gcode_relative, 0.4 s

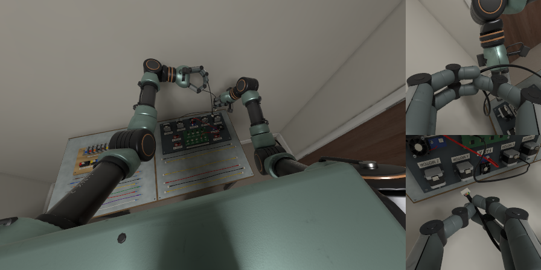R 635 -216 226, 41 38 -83, -1 91 41, 0, tips 0 -5 147, 12 7 148, -12 3 147. L 630 -154 406, -6 -95 -30, -76 24 -61, 0, tips 0 8 129, 12 -1 130, -12 0 130. Base. Camera 121 -17 812, 49 -11 -86, -22 -98 0

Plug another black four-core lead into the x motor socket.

T1 G91 G1 X0.5 Y-5.5 Z-51.4 A1.0 B0.2 C-8.1 S0.0
T2 G91 G1 X2.8 Y33.7 Z-84.8 A0.5 B0.1 C7.9 S0.0
